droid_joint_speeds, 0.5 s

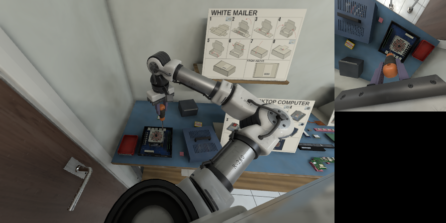R joints 76 100 -70 118 -72 103 -155, 626 -107 245, 0 -1 -100, -35 94 -1, 31. Torso joints 678. Base. Head -16 45. Camera 247 -23 622, 68 -20 -71, -28 -96 0

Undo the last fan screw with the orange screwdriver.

[0.05, 0.23, -0.05, -0.05, 0.17, -0.15, 0.34, 0.80, -0.003, 0.000, 0.000, 0.000, 0.00, 0.00]
